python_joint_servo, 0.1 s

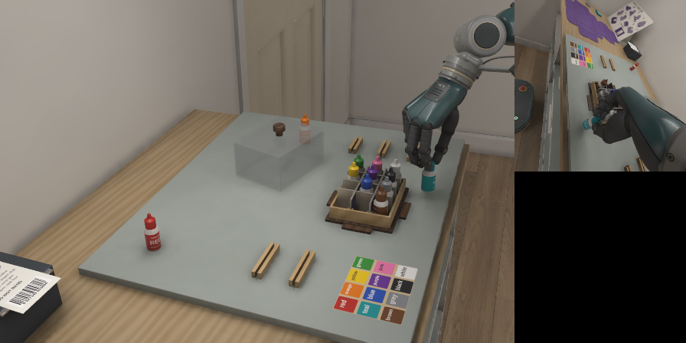R joints 68 104 -82 132 108 -45 -38, 334 -275 90, 0 1 -100, 56 83 0, 12, tips 15 34 124, 23 60 125, 7 61 125, -10 41 63, -21 39 57. Torso joints 634. Base. Camera 222 691 596, 37 -79 -48, -92 -40 -5
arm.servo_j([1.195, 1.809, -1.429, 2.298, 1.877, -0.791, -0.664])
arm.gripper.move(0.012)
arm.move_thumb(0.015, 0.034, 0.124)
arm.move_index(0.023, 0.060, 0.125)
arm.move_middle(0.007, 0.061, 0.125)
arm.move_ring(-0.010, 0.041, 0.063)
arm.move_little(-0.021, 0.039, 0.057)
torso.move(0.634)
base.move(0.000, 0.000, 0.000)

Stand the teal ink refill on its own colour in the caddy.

arm.servo_j([1.245, 1.804, -1.315, 2.311, 1.927, -0.908, -0.588])
arm.gripper.move(0.000)
arm.move_thumb(0.015, 0.039, 0.122)
arm.move_index(0.023, 0.057, 0.124)
arm.move_middle(0.007, 0.058, 0.124)
arm.move_ring(-0.010, 0.041, 0.061)
arm.move_little(-0.021, 0.040, 0.055)
